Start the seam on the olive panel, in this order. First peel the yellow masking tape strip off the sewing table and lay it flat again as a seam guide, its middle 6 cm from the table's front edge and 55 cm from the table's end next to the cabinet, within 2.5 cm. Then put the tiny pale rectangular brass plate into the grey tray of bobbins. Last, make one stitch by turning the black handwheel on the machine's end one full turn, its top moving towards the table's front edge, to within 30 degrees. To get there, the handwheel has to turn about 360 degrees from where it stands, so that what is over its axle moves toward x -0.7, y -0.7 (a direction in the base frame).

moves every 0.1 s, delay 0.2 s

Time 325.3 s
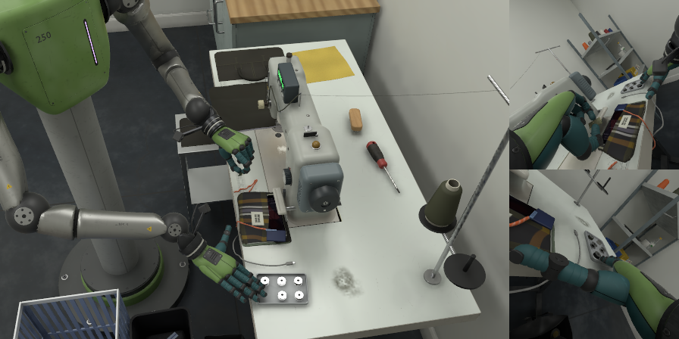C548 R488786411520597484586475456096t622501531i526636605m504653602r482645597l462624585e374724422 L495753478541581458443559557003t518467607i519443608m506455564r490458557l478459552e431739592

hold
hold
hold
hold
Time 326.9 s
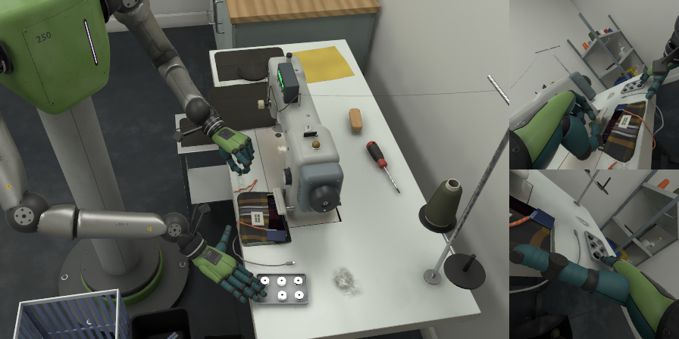C548 R488786411520597484586475456096t622501531i526636605m504653602r482645597l462624585e374724422 L495753478541581458443559557003t518467607i519443608m506455564r490458557l478459552e431739592

hold
R498502502
R497502505501500502500
R497502507
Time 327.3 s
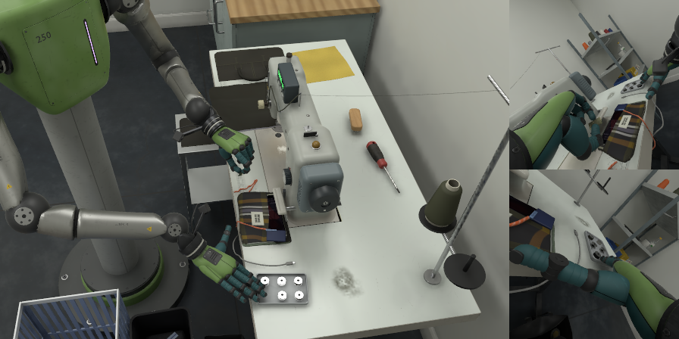C548 R488786411520597484586475456096t622501531i526636605m504653602r482645597l462624585e374724422 L495753478541581458443559557003t518467607i519443608m506455564r490458557l478459552e431739592

R497502508
R497502507
R497502505
hold
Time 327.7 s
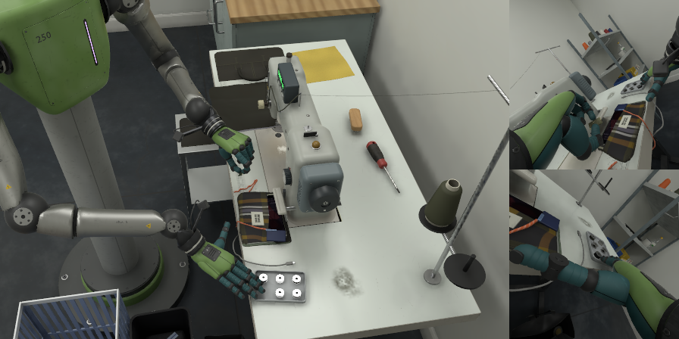C548 R486786414519597485586476455096t622501531i525637605m504653602r482645597l462624585e373725423 L495753478541581458443559557003t518467607i519443608m506455564r490458557l478459552e431739592

hold
Lt499496498
hold
hold
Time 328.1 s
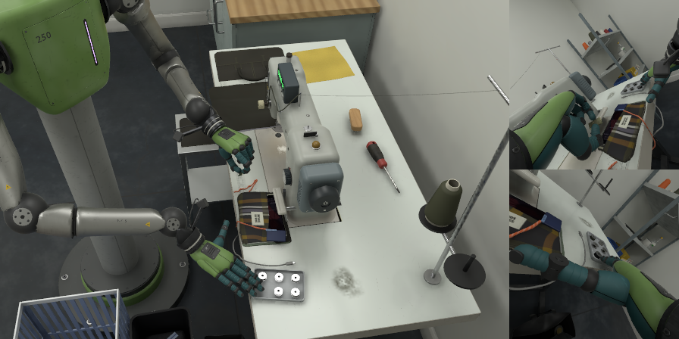C548 R486786415519597485586476455096t622501531i525637605m504653602r482645597l462624585e373726423 L495753478541581458443559557003t518467607i519443608m506455564r490458557l478459552e431739592

R500496500 L501500495502502498500
R500488500 L502500489503505496500
R501481499 L503500483505508495500
R500476496499500500500i500502498 L503501479507510493500
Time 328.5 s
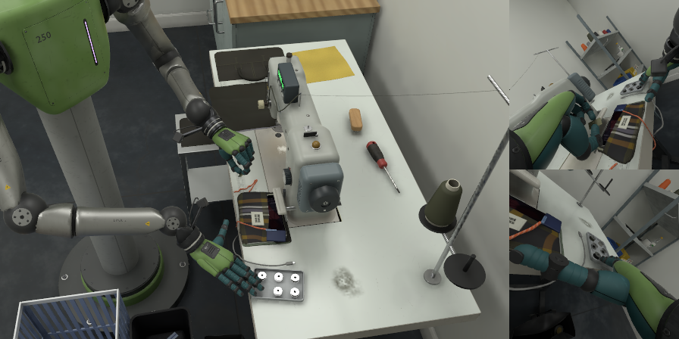C548 R486785415519597485586476455096t622501531i526635606m504653602r482645597l462624585e372726423 L496753477542581459445559560003t517467607i519443608m506455564r490458557l478459552e432739591

R494476485498503497500e490494487 L504501476508511492500
R486478473497507495500e481496485 L504500475508512492500
R482479466497508494500 L504500474508512492500
R481480464497507494500 L504500475508512492500
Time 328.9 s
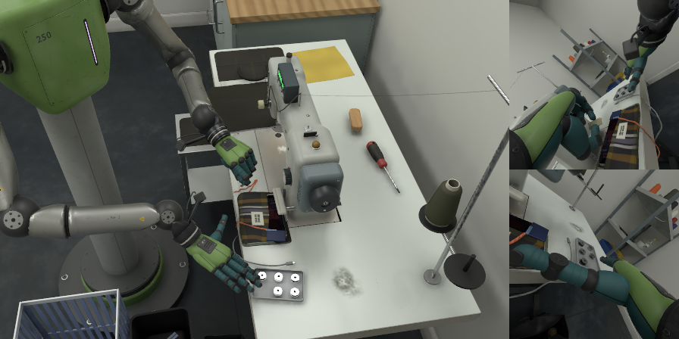C548 R484775410521596482584473453096t622501531i526635606m504653602r482645597l462624585e370723419 L497754467545580461462557573003t517467607i519443608m506456564r490458557l478459552e444737587

R480483462497507494500 L503500475509512491500
R480487461497506495500 L504500475509513491500
R481489463497505496500e480494489 L504500475508513492500
R483491467497505496500e483494490 L504500475508512492500
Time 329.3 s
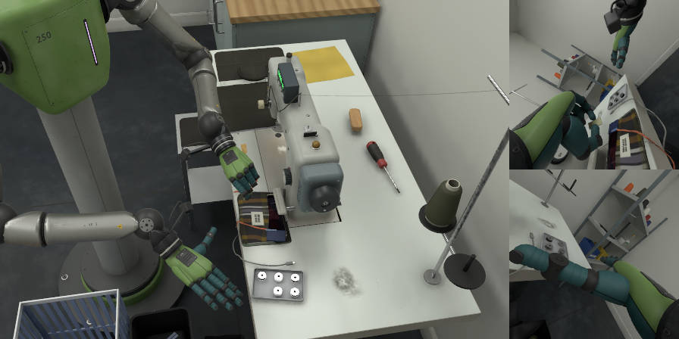C548 R475766394527593475575463445096t622501531i526635606m504653602r482645597l462624585e360722413 L498754456549579463484550585003t517467607i519443608m506455564r490458557l478459552e458732580

R487493474498504496500 L503501475508512492500
R490495481499503498500i500502498 L504500475508512492500
R495497489 L504500475508512492500
L503500474508512492500
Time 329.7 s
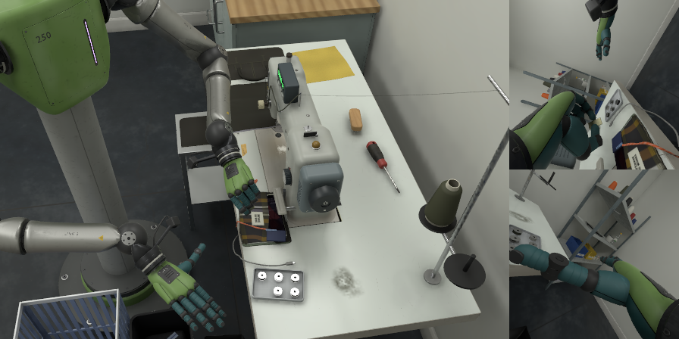C548 R468763380530590469569457442096t622501531i526635606m504653602r482645597l462624585e352720409 L500754445552577463507539592003t517467607i519443608m506455564r490458557l478459552e471724571

R500500500 L505503472508512492500
L507506468508512492500
R500500500500500499500 L509510462508512492500
L511514457508511493500
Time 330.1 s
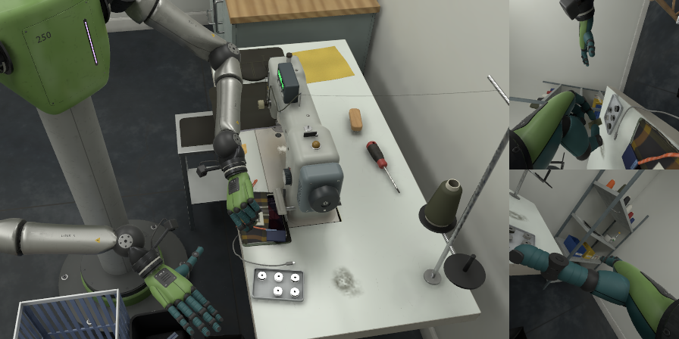C548 R467762378530590469569457442096t622501531i526636606m504653602r482645597l462624585e351720409 L502755432556574462528525592003t517467607i519443608m506456564r490458557l478459552e481715559

L511517456507510493500
L510517460506509494500
L509517465504507496500
L508516470503504497500
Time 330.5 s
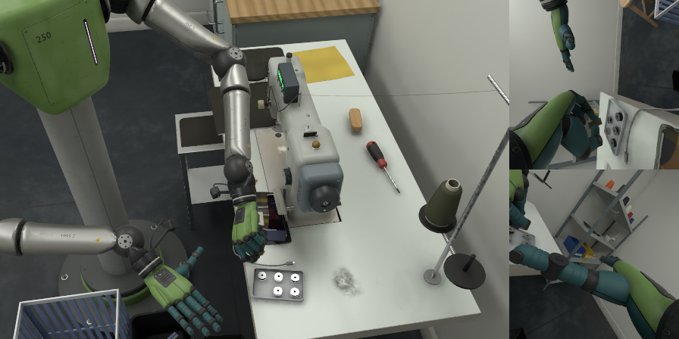C548 R468762378531590469568456442096t622501531i526636606m504653602r482645597l462624585e350720409 L506762414558572462546510588003t517467607i519443608m506456564r490458557l478459552e486703537

L505515478
L503511485
L502506492500500500500
Lt502496498
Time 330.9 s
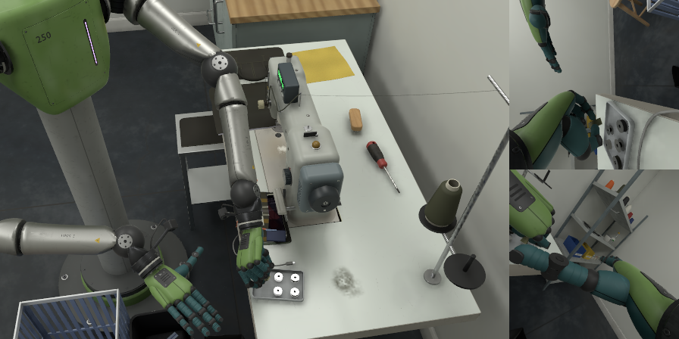C548 R468762378531590469568456442096t622501531i526636605m504653602r482645597l462624585e350720409 L509769402559571461551505586003t517467607i519443608m506456564r490458557l478459552e480692514

L499501500500500500500
L499501501
hold
hold
